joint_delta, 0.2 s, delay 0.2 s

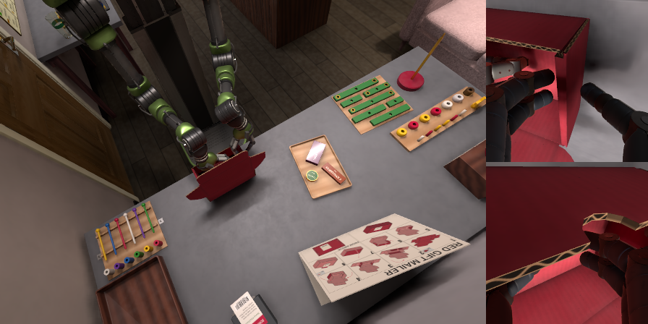R joints -15 7 94 -12 -83 -76, 573 -51 812, 28 54 -79, -22 84 50, 24, tips 0 -21 145, 12 20 146, -12 20 147. L joints -23 10 99 -27 -100 -71, 555 45 848, 28 -32 -91, 9 95 -30, 26, tips 0 22 145, 12 -21 146, -12 -21 146. Torso joints 620. Base. Camera 1036 -100 1813, -41 11 -91, 49 86 -11

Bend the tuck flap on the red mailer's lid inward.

R484499480468517525501t500498500i500500501m500500500 L581496590652457473536t500522500i500478500m500478500 B500500500
